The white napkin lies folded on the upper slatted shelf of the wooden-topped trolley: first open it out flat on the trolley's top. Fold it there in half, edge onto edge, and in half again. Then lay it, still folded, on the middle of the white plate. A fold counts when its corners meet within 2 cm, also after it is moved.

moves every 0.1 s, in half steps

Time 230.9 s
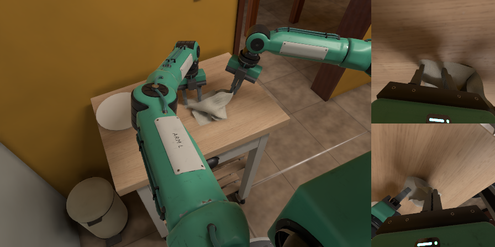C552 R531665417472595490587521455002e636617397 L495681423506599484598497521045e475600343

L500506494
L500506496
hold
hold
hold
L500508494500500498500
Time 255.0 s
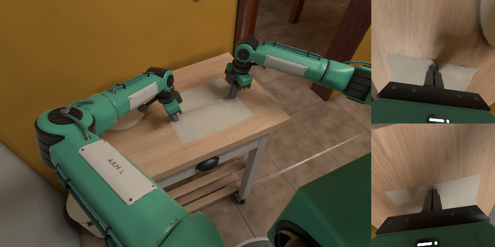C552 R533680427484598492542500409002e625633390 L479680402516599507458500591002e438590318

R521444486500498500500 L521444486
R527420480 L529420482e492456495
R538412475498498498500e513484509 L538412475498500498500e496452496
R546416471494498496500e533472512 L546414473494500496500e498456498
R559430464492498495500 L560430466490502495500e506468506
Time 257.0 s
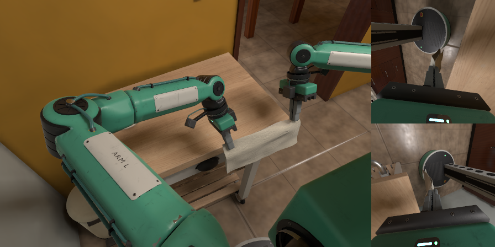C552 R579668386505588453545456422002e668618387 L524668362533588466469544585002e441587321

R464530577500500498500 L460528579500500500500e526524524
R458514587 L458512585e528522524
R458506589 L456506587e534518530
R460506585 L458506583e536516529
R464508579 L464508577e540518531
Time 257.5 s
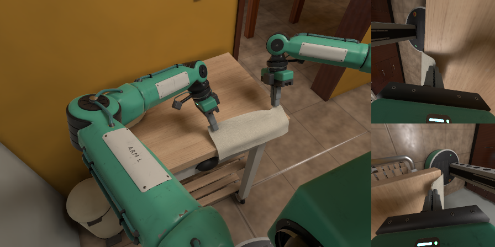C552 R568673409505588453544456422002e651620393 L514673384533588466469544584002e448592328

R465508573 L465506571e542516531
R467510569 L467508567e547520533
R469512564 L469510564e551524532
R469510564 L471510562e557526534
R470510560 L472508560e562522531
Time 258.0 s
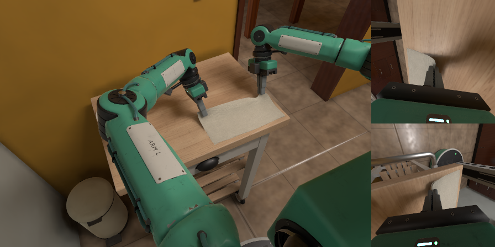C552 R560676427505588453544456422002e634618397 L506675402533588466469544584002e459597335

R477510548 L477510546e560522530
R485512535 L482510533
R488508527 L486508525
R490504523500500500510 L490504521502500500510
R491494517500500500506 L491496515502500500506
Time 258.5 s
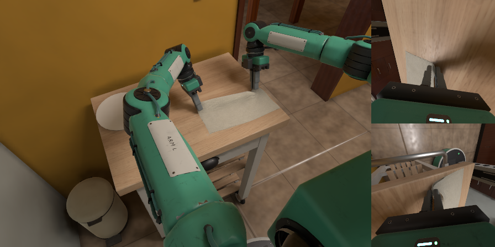C552 R556678436505588453544456422012e621616397 L502678411533588466469544584012e471601341

R493486511502500500519 L493484509502500502514
R495472512504500502500 L489470511
R495458518506500502524 L487458515504500502515
R494446525510502505500 L485448517510498503500
R492438523517504507531 L485440517517496509508
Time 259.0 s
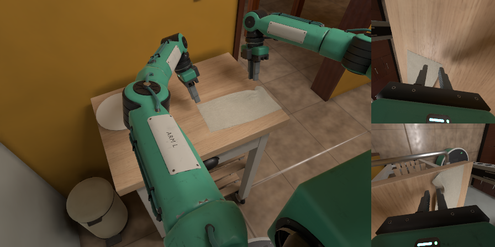C552 R554669442502591458545462419029e619612399 L498669416531591471468539586037e471597342

R493428511527506512500 L491430511527494514500e442432478
R496420494535506517511 L504424498535494517511e423416466
R510424467535506517500e600482501 L516424471535494515500e420416452
R520432444529506514500 L528432448529494512500
R527444434521504510500 L529444436523496508500
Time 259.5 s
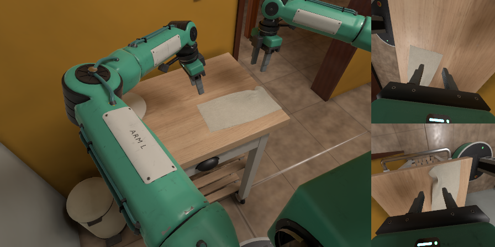C552 R556651435489598485543491410048e642607399 L502651411519598499459509591049e452576331

R527456434515504507500 L529458434517498507500
R524468448510502505500 L522470446510498505500
R517478463506502504503 L515480461506498504500e487478485
R508490479 L508490479e495486492
R501496492500500500500 L501496492
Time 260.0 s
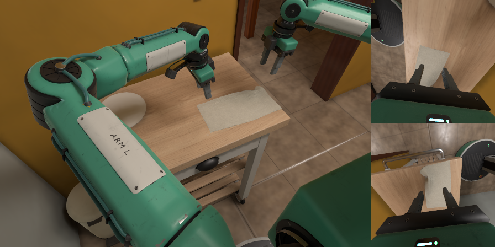C552 R561645426485599492542499409051e655606396 L506645401516599507458500591049e445567323

hold
hold
hold
R502498496
hold
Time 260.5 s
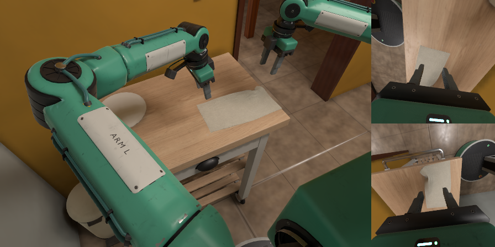C552 R561645426485599492542499409051e655606396 L506645401516599507458500591049e445567323

hold
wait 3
R498498496
L498498496
R498498496
hold
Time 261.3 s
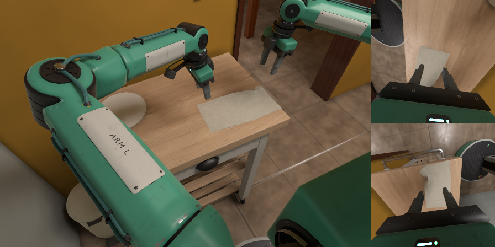C552 R560645426485599492542499409051e655606396 L506645401516599507458501591049e445567323

hold
R500516502500500500493 L508510501500502498503
R498536506498498498479 L518524505502504498505
R497556512 L533544510502504496500
R495568518500500500462 L543556513504506496504
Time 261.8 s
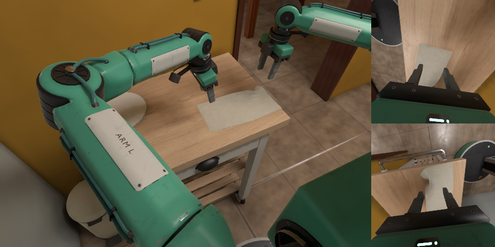C552 R560654428486599491543498410043e653608396 L510652402518598507460501592058e446571325

R495580520 L553570516504508494500e535548536
R498582522502500502475 L555574518504508494500e539552535
R497570516 L553570516504508494500e539556533
R499556510 L545562513504508494500e534550526
R498538504502502500500e490512499 L529546508e525538516
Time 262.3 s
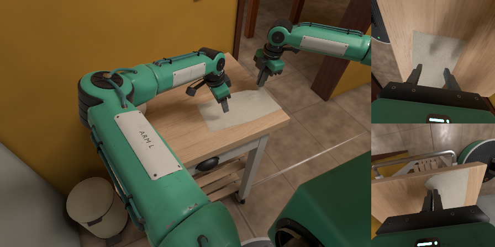C552 R559672433485598491543499410004e651616394 L524670407524597508467501594058e455583333

R500534500 L514538501502502498503
R498528500 L506530500
R498532498 L502534498
R498528498 L500530498
R500522496 L500524496
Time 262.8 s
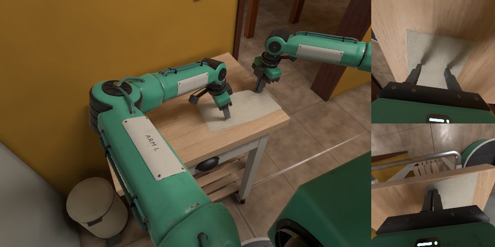C552 R559681433485598492542499409004e650619394 L525679407525597508468501595061e458590335

R500512496 L498512498
hold
R500504498
hold
L500500498
R500502498 L500502498
L500502498
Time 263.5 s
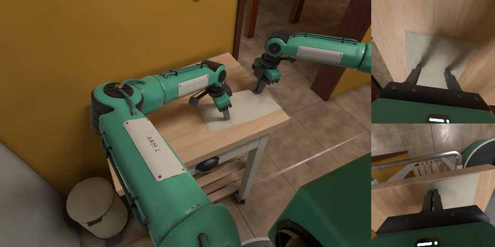C552 R559681433485599492542499409004e650619393 L525680408525597508467500595061e458591335

L500504498
R502502498 L500504496500500500497
R504504502 L498504494500496500509
R509504507 L493504490500492500500
R513504509 L491504489500492500500
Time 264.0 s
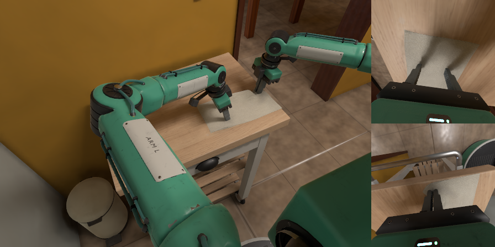C552 R559681433484598492542499409004e650619393 L525680407525596509465500594060e457591335

R515502511 L489504487500492500500
R513502511 L489506487500490500500
R511502511 L489506489500490502500
R509502507 L491506491
hold
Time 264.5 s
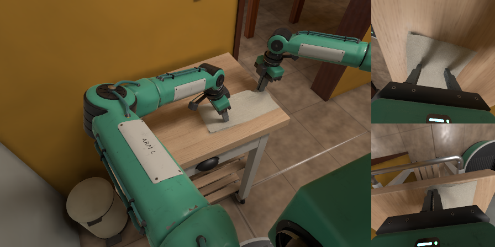C552 R562681436484598492542499409004e651619393 L523680405524596511459500591059e455590333

hold
hold
hold
R502484500 L496500496
R502468500498502500506 L496494496
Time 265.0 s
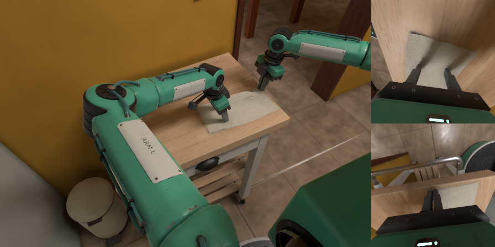C552 R562679437485598492542499409004e651619393 L522680405524597510458500591060e455590333

R506458496490512503500 L498484496500500500500
R513462489480524503513 L500474496
R519472489470538506500 L506468500
R523482488462548507521 L514470503502500498500
R523490488459552509500 L527480510502500496500
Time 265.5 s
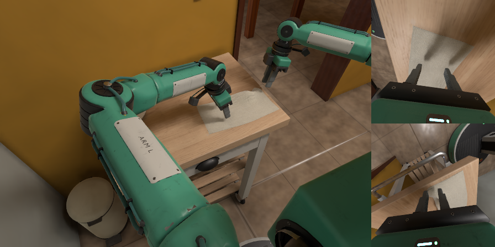C552 R567672435475593475514478404025e655618393 L524674406525596511458500591060e454587333

R521490488459550509507 L537488517504500494500e525506518
R521490488461550509500e521510488 L546494523503500492500e532512520
R519488491461550509507 L550494524505500492500e534516522
R519486491459552509500 L552494522505500492500e534520520
R519488491459552509508 L550496522505500492500e531520516
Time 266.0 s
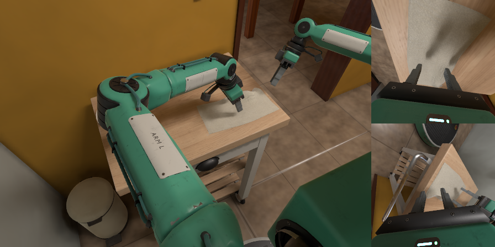C552 R572670433455580460478447418039e662622388 L535673411530594514458500591060e461590337

R520486495459552509500 L550494522505500490500e533520518
R520488495461550509508 L548496523503500492500e538520519
R520488497461550509500 L544498519504500494500
R520488497461548509505 L535500517504500494500
R514502493463542511500 L525506510
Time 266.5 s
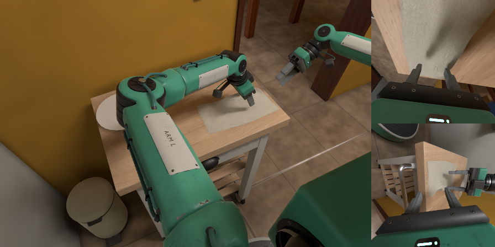C552 R578667433429558461453419464060e673625381 L548673418537591517458500591060e469593341

R503520492469532514500 L514512505502500496500
R491536491479518518500 L506518500
R483544491487506517500 L500522498
R481544489491502517500e470534496 L498520498
R481538487495500514500 L498518498
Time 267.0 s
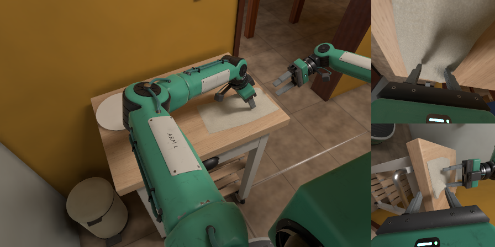C552 R575678431417541462463409484060e673633376 L549678419539591517458501591060e471598341

R481526487497500508500 L500512496
R479512488498500504500 L500508496
R479502490 L500506496
R481500487 L500506496
R487498491 L500506496
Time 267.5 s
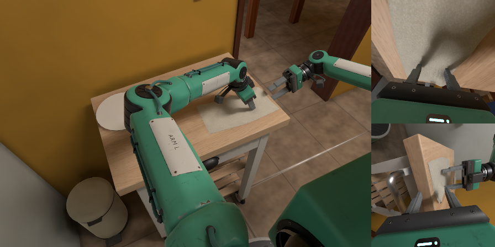C552 R570680428416538461466407484060e670637376 L549680419539591517458500591060e471599341

hold
hold
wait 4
L502506498
L510504503
L523504508
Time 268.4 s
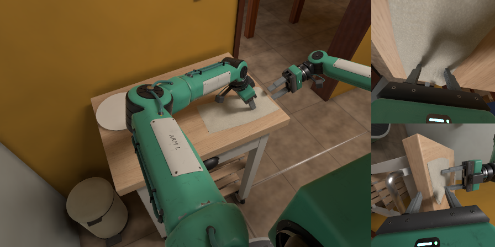C552 R570680428416538462465407484060e670637376 L551680420539591517458501591060e472600342

L537504515
L543504517
L541504515
L533504512
L519504507
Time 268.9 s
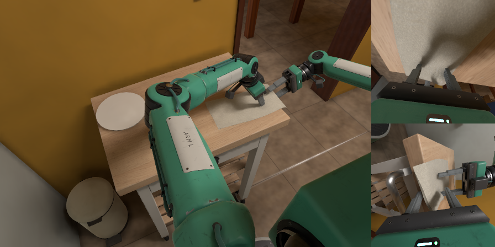C552 R570680428416538462465407484060e670637376 L560680424538591517458501591060e482602345

R498498498
L502504498
hold
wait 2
R502500500
R504500500500500500483
